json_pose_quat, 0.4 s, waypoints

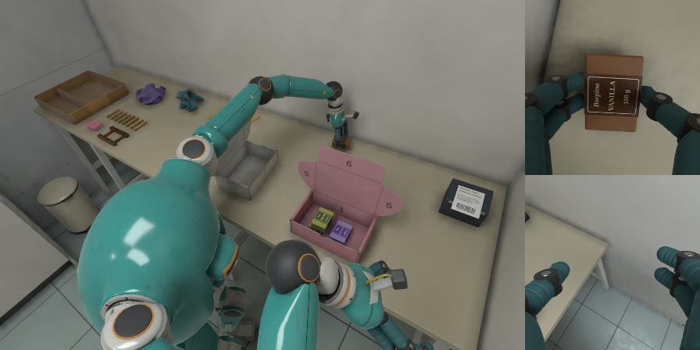R 521 -190 347, 77 0 -64, 1 -100 0, 85, tips 0 -52 145, 12 50 146, -12 51 147. L 545 619 44, 23 -6 -97, -28 -96 -1, 47, tips 0 33 145, 12 -32 147, -12 -32 147. Base. Camera 347 -369 855, -11 69 -71, 99 7 -10
{"right": {"position": [0.521, -0.190, 0.347], "rotation": [0.000, 0.905, 0.004, 0.426], "gripper": 0.085, "thumb": [0.000, -0.052, 0.145], "index": [0.012, 0.050, 0.146], "middle": [-0.012, 0.051, 0.147]}, "left": {"position": [0.545, 0.619, 0.044], "rotation": [0.012, 0.983, -0.139, 0.120], "gripper": 0.047, "thumb": [0.000, 0.033, 0.145], "index": [0.012, -0.032, 0.147], "middle": [-0.012, -0.032, 0.147]}, "base": [0.000, 0.000, 0.000]}

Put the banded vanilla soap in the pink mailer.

{"right": {"position": [0.521, -0.191, 0.347], "rotation": [0.000, 0.905, 0.003, 0.425], "index": [0.012, 0.051, 0.146]}, "left": {"position": [0.530, 0.623, 0.101], "rotation": [0.012, 0.983, -0.139, 0.119], "gripper": 0.032, "thumb": [0.000, 0.022, 0.143], "index": [0.012, -0.023, 0.145], "middle": [-0.012, -0.023, 0.145]}}
